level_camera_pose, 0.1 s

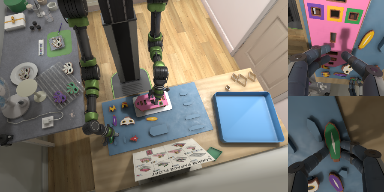R -240 1143 194, -2 100 0, -100 -2 7, 22, tips 0 -22 146, 12 17 147, -12 16 146. L 42 1043 419, -27 96 -5, 25 2 -97, 20, tips 0 19 146, 12 -18 147, -12 -18 146. Base. Camera 1172, -1 92 39, 100 1 0
R440786299498600500400498507022t500500500i500500500m500500500 L511761355473596495525502403020t500500500i500500500m500500500 B500500500

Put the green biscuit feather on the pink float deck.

R441783300500600494400500506007t500505499i500495498m500498500 L508759350469595499531509406020t500500499i500501499
